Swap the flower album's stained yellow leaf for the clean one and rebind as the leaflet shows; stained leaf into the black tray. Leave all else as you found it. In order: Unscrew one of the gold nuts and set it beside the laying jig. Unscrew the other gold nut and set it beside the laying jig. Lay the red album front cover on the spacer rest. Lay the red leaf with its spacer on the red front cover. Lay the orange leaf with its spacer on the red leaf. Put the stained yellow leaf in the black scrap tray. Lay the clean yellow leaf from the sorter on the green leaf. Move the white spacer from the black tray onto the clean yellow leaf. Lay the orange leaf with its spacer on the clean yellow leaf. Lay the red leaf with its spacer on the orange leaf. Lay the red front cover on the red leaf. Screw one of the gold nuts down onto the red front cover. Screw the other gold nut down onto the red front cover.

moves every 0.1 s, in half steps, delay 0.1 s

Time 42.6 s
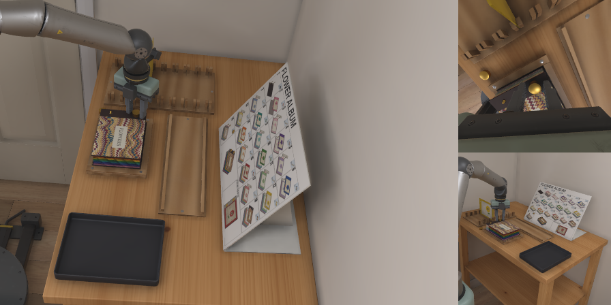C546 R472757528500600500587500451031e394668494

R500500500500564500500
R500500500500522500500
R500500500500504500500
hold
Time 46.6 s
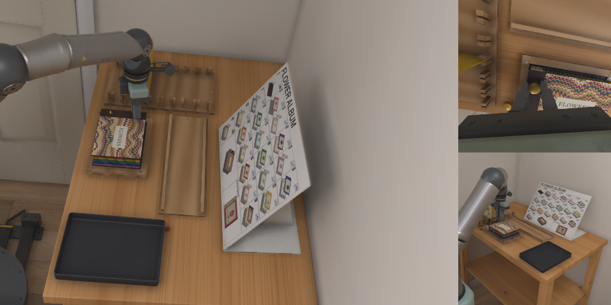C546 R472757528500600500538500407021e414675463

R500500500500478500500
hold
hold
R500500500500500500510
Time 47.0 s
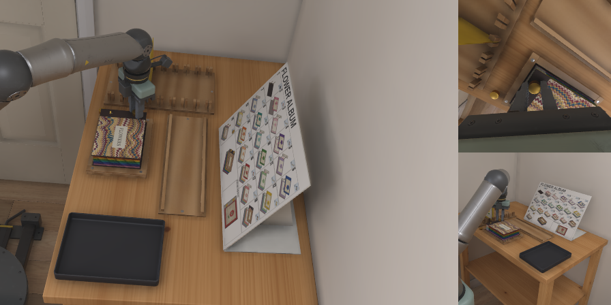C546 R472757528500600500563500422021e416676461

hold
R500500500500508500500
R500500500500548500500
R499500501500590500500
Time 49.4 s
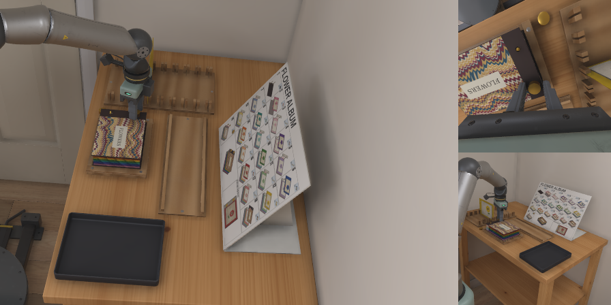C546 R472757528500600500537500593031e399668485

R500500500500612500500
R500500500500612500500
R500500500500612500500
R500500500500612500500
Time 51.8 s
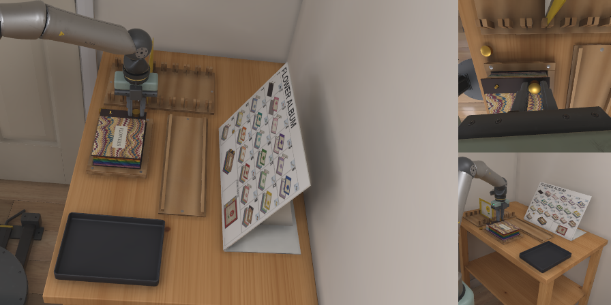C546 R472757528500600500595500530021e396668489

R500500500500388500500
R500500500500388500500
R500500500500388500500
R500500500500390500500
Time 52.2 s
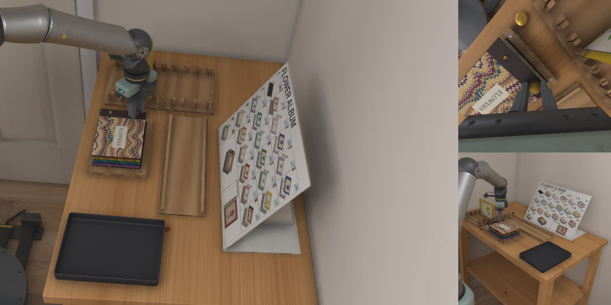C546 R472757528500600500550500587021e398668485

R500500500500390500500
R500500500500388500500
R500500500500388500500
R500500500500388500500
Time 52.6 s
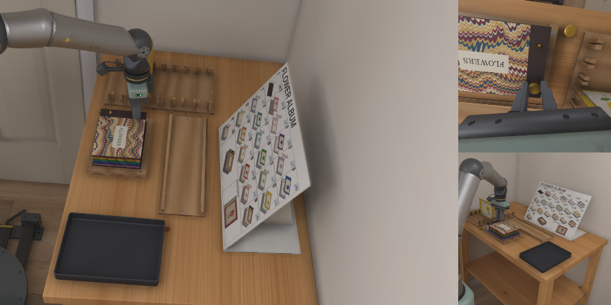C546 R472757528500600500468500595021e401668481

R500500500500388500500
R500500500500388500500
R500500500500388500500
R500500500500388500500
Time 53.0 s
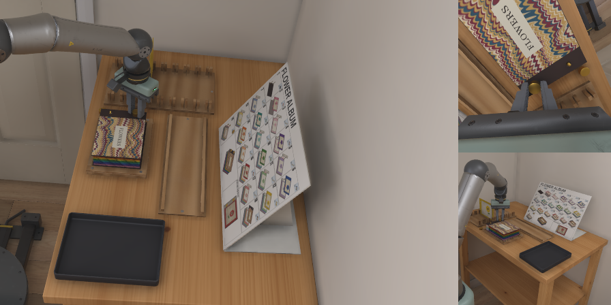C546 R472757528500600500407500538021e404669477

R500500500500388500500
R500500500500388500500
R500500500500388500500
R500500500500388500500
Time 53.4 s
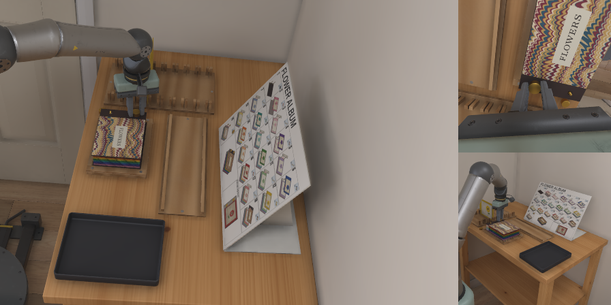C546 R472757528500600500411500455021e407670473

R500500500500388500500
R500500500500388500500
R500500500500388500500
R500500500500388500500e523516469
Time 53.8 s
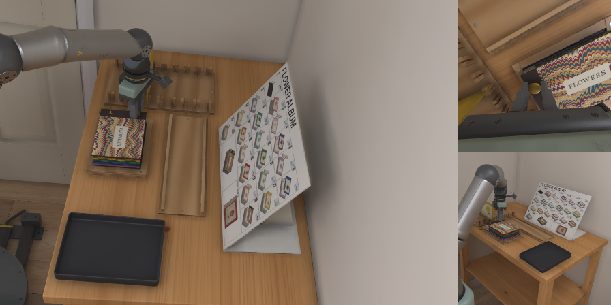C546 R472757528500600500475500403021e410672468

R500500500500388500500
R500500500500388500500
R500500500500414500500
R500500500500460500500
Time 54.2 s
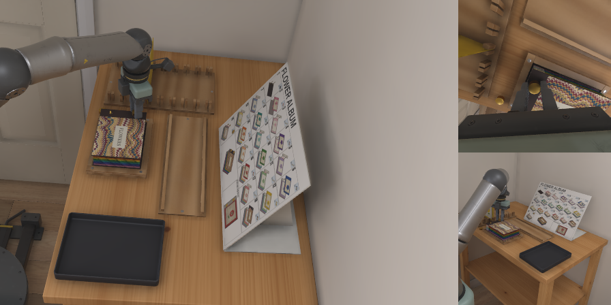C546 R472757528500600500559500419021e416676461

R500500500500490500500
hold
hold
R500500500500500500510
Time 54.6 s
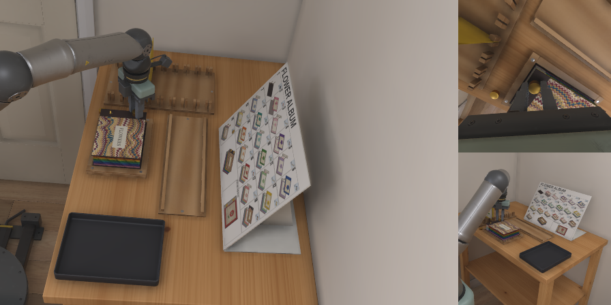C546 R472757528500600500563500422021e416676460

hold
hold
hold
R500500500500526500500
R500500500500572500500
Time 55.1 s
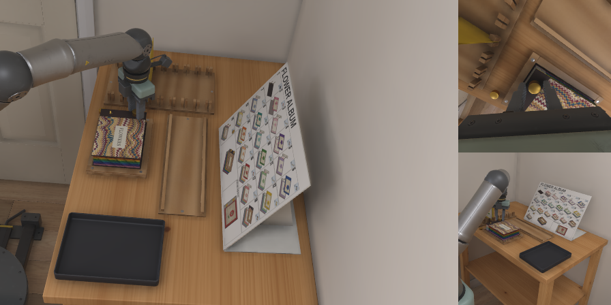C546 R472757528500600500561500421031e416676461

R500500500500602500500
R500498500500610500500
R500500500500612500500
R500500500500612500500
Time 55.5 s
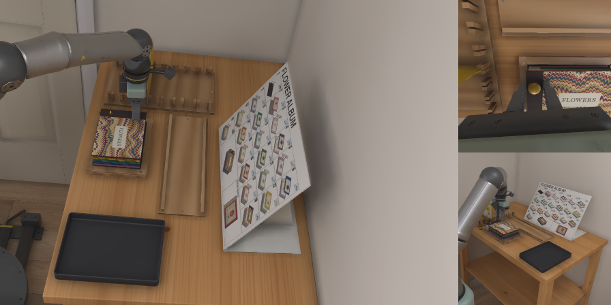C546 R472757528500600500500500400031e412673465

R500500500500612500500
R500498500500612500500
R500500500500612500500
R500500500500610500500
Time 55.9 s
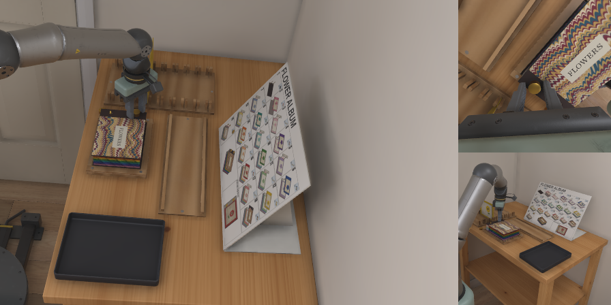C546 R472757528500600500425500434031e408671470

R500500500500610500500
R500500500500612500500
R500500500500612500500
R500500500500612500500
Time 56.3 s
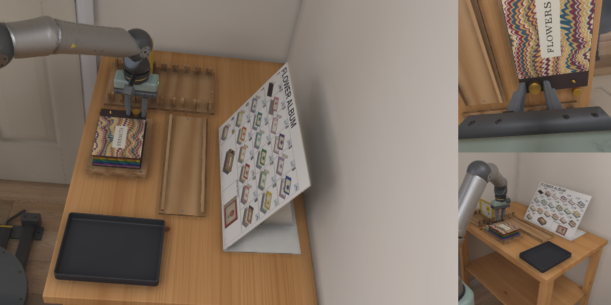C546 R472757528500600500403500524031e404669476

R500500500500612500500
R499500501500612500500
R500500500500612500500
R500500500500610500500
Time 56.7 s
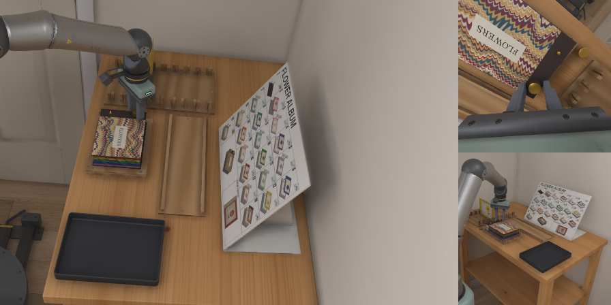C546 R472757528500600500445500584031e402668480

R500500500500612500500
R500500500500612500500
R500500500500612500500
R500500500500612500500
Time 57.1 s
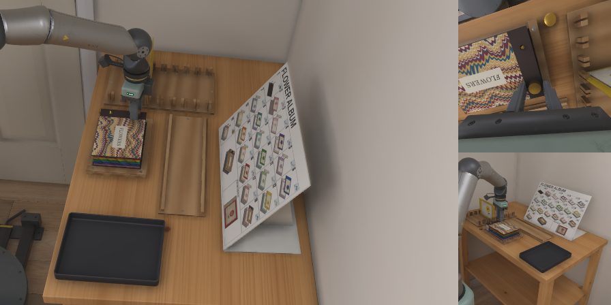C546 R472757528500600500527500596031e399668484

R500500500500612500500
R500500500500612500500
R500500500500612500500
R500500500500610500500
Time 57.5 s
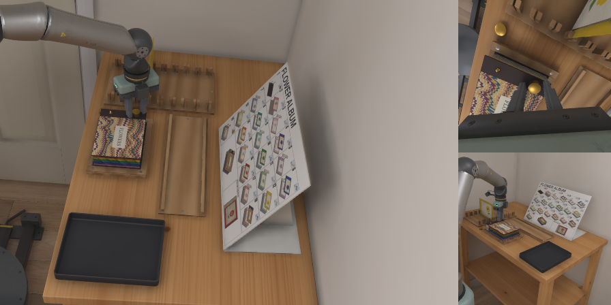C546 R472757528500600500594500533031e396668490

R500500500500610500500
R500500500500612500500
R500500500501612499500
R500500500501612499500
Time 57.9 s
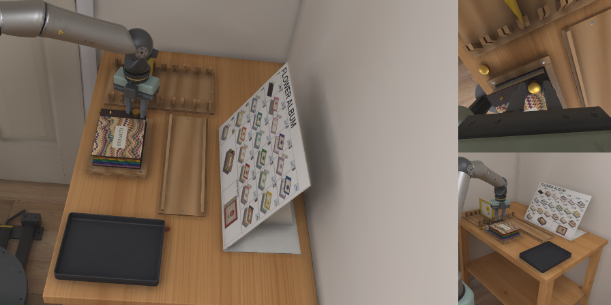C546 R472757528500600500587500451031e394668494

R500500500500586500500
R500502500499542501500
R500500500
hold
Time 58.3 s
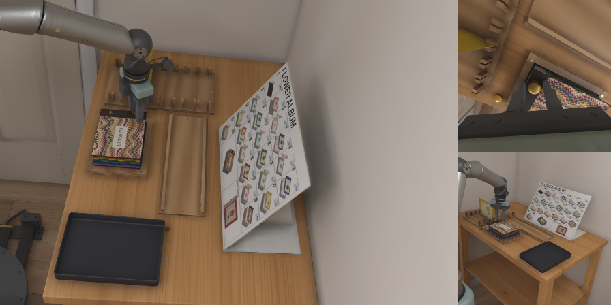C546 R472757528500600500553500415031e393669496

hold
R500500500500498500469
hold
hold
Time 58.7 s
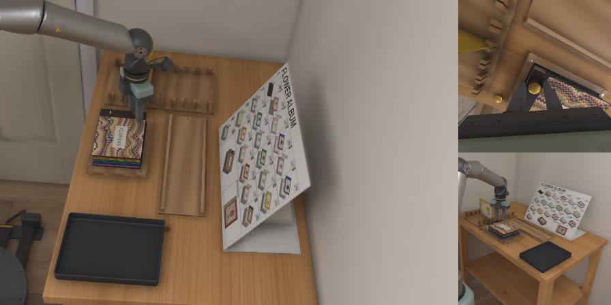C546 R472757528500600500553500415021e393669496

hold
R500500500500476500500
R500500500500430500500
R500500500500398500500
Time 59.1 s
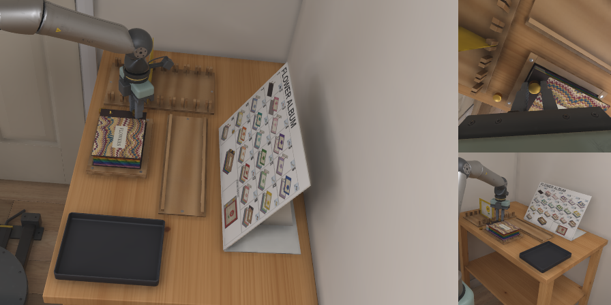C546 R472757528500600500565500424021e393669495

R500500500500388500500
R500500500500388500500
R500500500500390500500
R500500500500388500500
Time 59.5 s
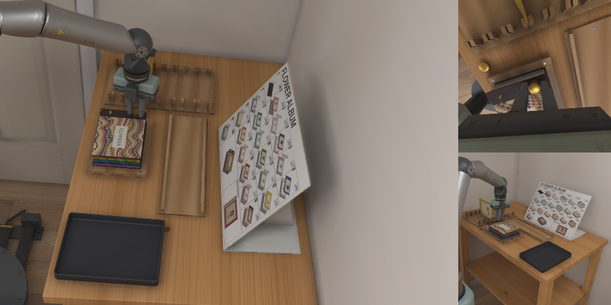C546 R472757528500600499600500498021e396668490

R500500500500388500500
R500500500500388500500
R500500500500388500500
R500500500500388500500
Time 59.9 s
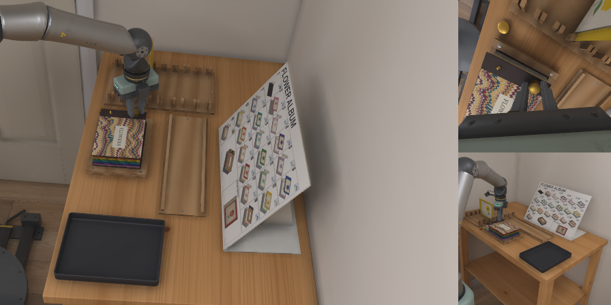C546 R472757528500600500575500566021e397668487

R500500500501388501500
R500500500500388500500
R500500500500388500500
R500500500500388500500
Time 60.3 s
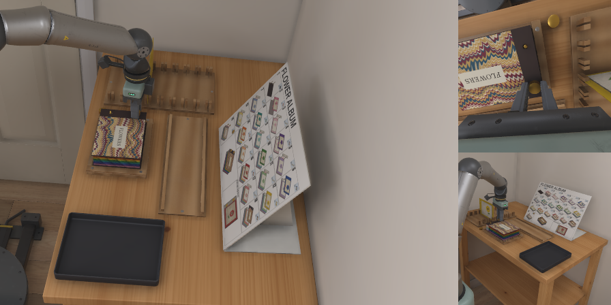C546 R472757528500600500499500600021e400668483

R500500500500388500500
R500500500500388500500
R500500500500388500500e517506475
R500500500500388500500
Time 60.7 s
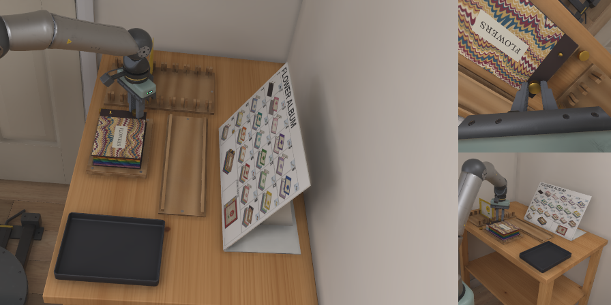C546 R472757528500600500424500565021e402668479

R500500500500388500500
R500500500500388500500
R500500500500388500500
R500500500500388500500
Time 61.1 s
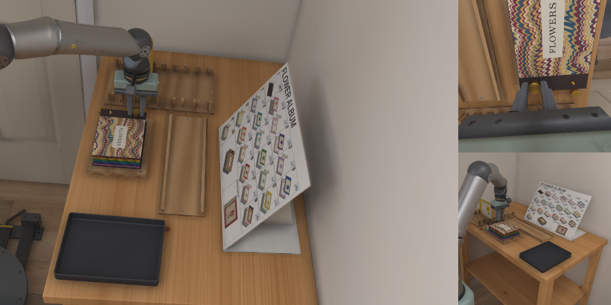C546 R472757528500600500403500475021e407670472

R500500500500390500500
R500500500500388500500
R500500500500388500500
R500500500500388500500
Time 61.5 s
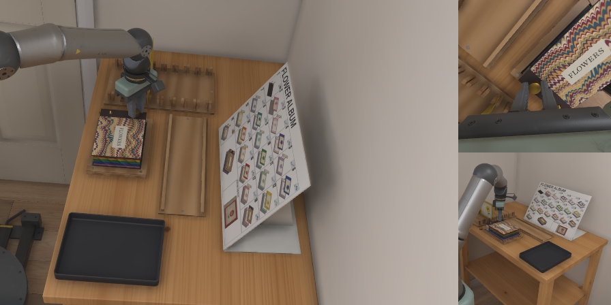C546 R472757528500600500446500416021e409671469

R500500500500388500500
R500500500500390500500
R500500500500390500500
R500498500500412500500
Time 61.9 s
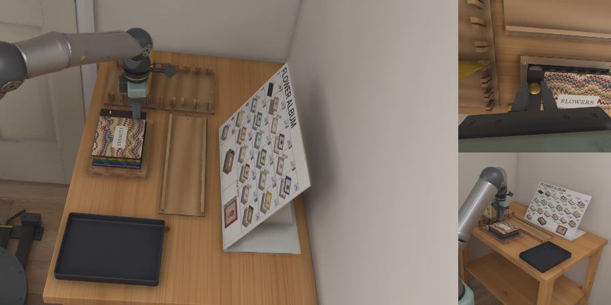C546 R472757528500600500527500404021e414674464

R500496500500458500500
R500490500
R500486500
R500488500
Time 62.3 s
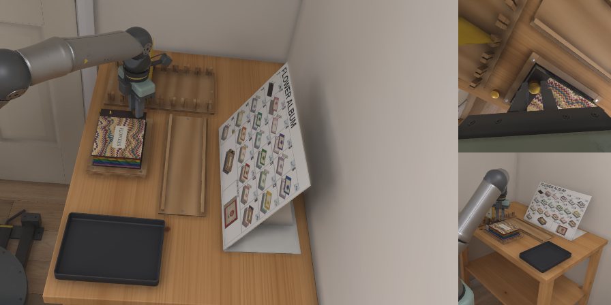C546 R472756528500600500563500422021e415676461

R500494500
hold
hold
R494500506500520500500
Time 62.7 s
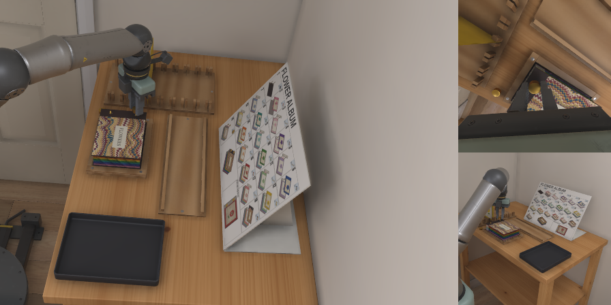C546 R472754528500600500562500422021e415675461

R489500511500544500500
R480498520500572500500
R476498524500596500500
R474496528500604500500
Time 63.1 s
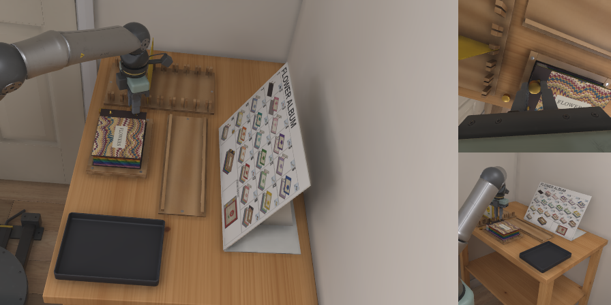C546 R469754531500600500525500403021e411672466

R474498528500606500500
R473498527500608500500
R473498527500608500500
R474504528500606500500
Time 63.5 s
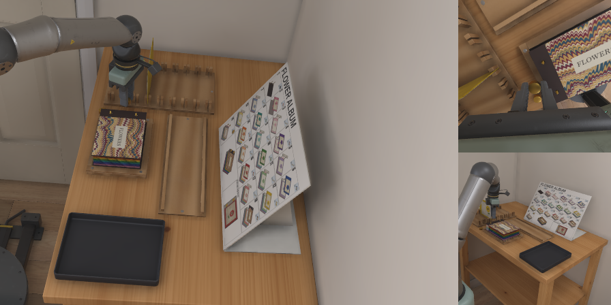C546 R463753537500600500447500415021e405669473

R476512527500604500500
R484534518500592500500
R491556508500576500500
R496566504500558500500
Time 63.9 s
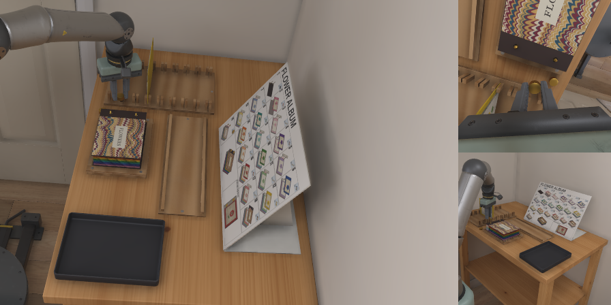C546 R459757542500600500406500466021e402668478

R499562501500542500500
R500548500500522500500
R500530500
R500514500
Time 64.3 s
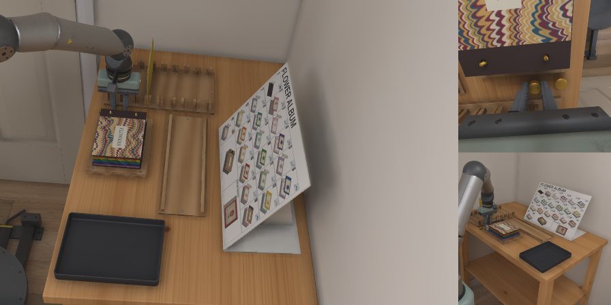C546 R458770542500600500400500498021e405671482

R500504500500500500500
hold
R500500500
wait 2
R500500500500500500510
hold
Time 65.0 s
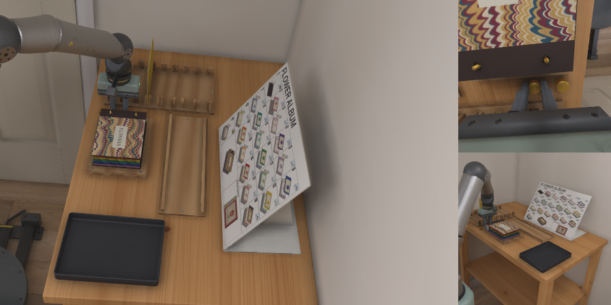C546 R458772542500600500400500498021e405671483

hold
hold
R500484500
R500458500
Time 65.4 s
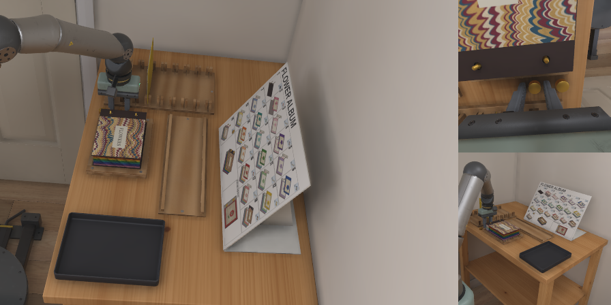C546 R458772542500600500400500498031e405671482

R499430496501504501500
R499410487504508504500
R495418463514524514500
R489450429527544527500
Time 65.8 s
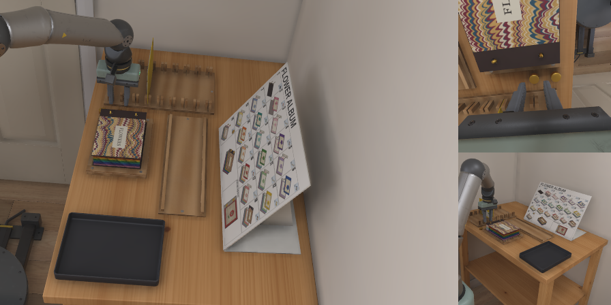C546 R458758541499600501400499501031e400667479

R488478405535560536500
R490488398538566539500
R491490397538566541500
R491488397538566541500
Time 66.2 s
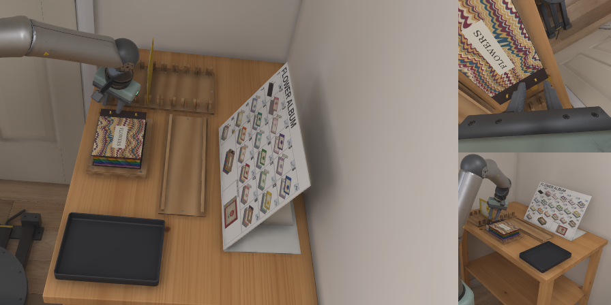C546 R456750523481594529412471537031e394662464

R495488398539566540500
R497488400538566539500
R501492401536566540500
R505494405538566539500
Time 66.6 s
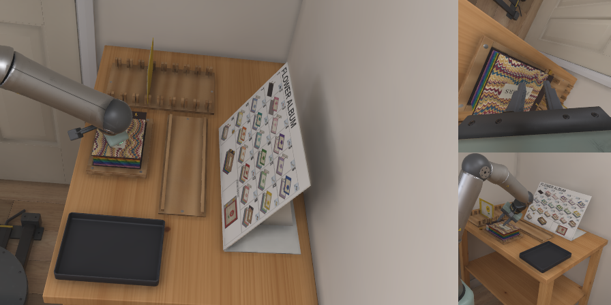C546 R455748500480574565452435559031e389660451

R508506425534556534500
R505522456524540524500
R503538489513522513500
R501546510504508504500e524516479
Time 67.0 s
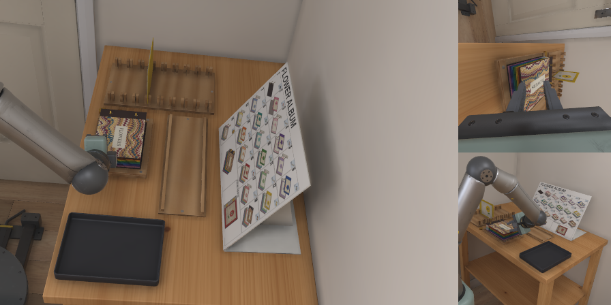C546 R456749484496552586495414552031e389661442

R500538514
R499518507
hold
hold
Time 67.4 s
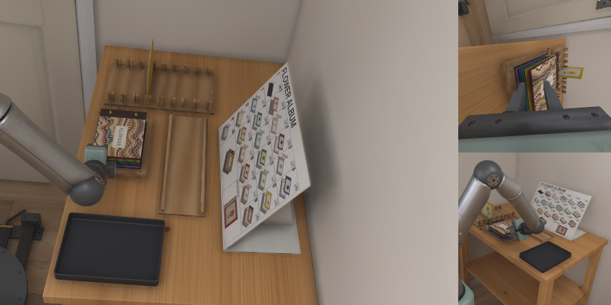C546 R456756486498550587499413550031e393663439

hold
R501500510
R501498518
R500492520501500501500
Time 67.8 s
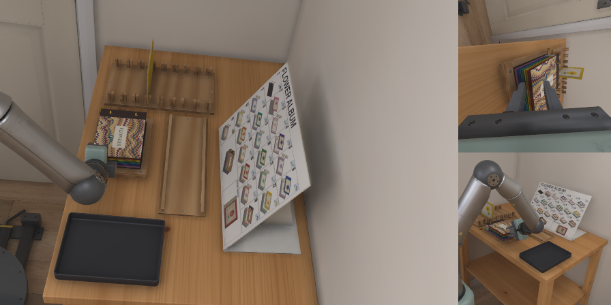C546 R456756487498550587499413550031e393663439

R498486513506500500500
R501480510517500500500
R501476510528500500500
R500476511535500502500
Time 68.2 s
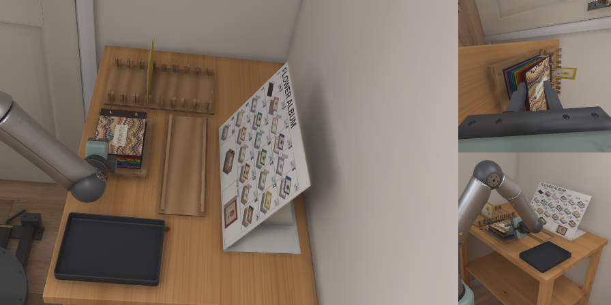C546 R456752491498539592499408539031e394664438

R498480513537500500500
R500490508525500500500
hold
hold
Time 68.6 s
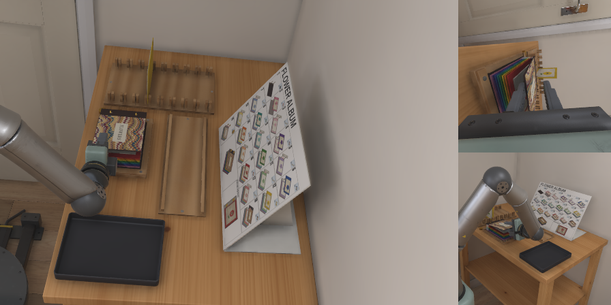C546 R456750492498522597500403522031e398668433

hold
R500500500500500500469
hold
hold
hold
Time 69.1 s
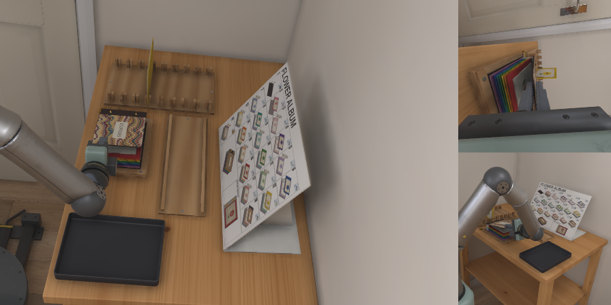C546 R456750493498522597499402522002e398668433

hold
hold
R500484500
R504470499
R523470495497506500500
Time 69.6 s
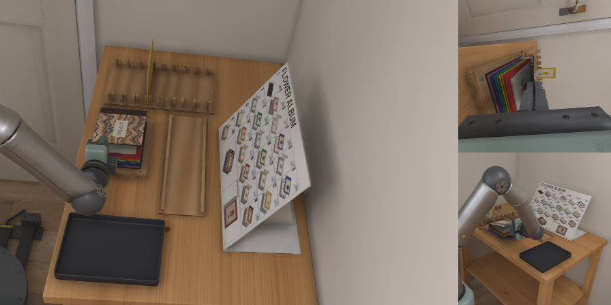C546 R456747492498522597499403522002e397667434

R551478489497514500500
R584490480497522500500
R612500471497528500500
R623508469496530501500
